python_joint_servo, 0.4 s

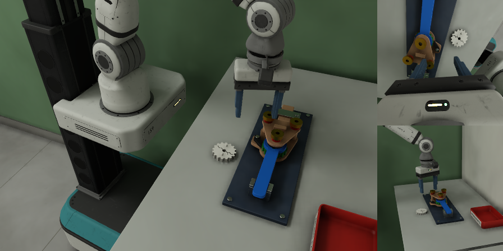R joints 7 9 117 0 54 59, 477 -49 101, 0 0 -100, -91 -42 -1, 69. Torso joints 350. Base. Camera 629 -633 562, -37 66 -65, 88 48 -1
arm.servo_j([0.117, 0.149, 2.046, 0.003, 0.943, 1.021])
arm.gripper.move(0.069)
torso.move(0.350)
base.move(0.000, 0.000, 0.000)

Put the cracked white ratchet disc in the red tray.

arm.servo_j([0.267, 0.088, 2.138, -0.002, 0.913, -0.089])
